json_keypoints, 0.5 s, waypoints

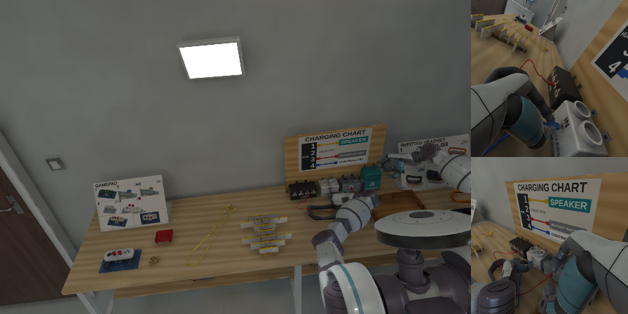R 853 -313 1033, -16 55 -82, 91 40 10, 12, tips 24 35 133, 26 81 136, 9 54 92. L 957 -74 848, 86 8 -50, 15 -99 9, 0, tips 20 -44 152, 25 -71 155, 8 -56 79. Base. Camera -429 481 2186, 82 0 -57, -9 -99 -12
{"right": {"points": [871.9, -378.6, 1132.0, 838.6, -319.2, 1031.9, 868.0, -306.1, 1035.0], "thumb": [24.2, 34.9, 133.2], "index": [26.3, 81.0, 135.6], "middle": [8.9, 54.3, 92.4]}, "left": {"points": [853.0, -83.8, 907.6, 958.0, -83.8, 848.8, 955.1, -64.1, 847.0], "thumb": [19.5, -44.1, 152.4], "index": [25.0, -70.6, 155.0], "middle": [8.5, -56.1, 78.9]}, "base": [0.0, 0.0, 0.000]}

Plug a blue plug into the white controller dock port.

{"right": {"points": [872.0, -378.7, 1131.9, 838.5, -319.5, 1031.7, 868.2, -306.2, 1034.9], "thumb": [24.3, 35.2, 133.1], "index": [26.2, 81.1, 135.7], "middle": [8.9, 54.3, 92.5]}, "left": {"points": [851.2, -80.8, 904.2, 958.3, -84.0, 849.4, 955.7, -64.4, 846.8], "thumb": [25.5, -63.1, 146.4], "index": [28.2, -49.6, 146.5], "middle": [8.5, -56.2, 78.9]}}
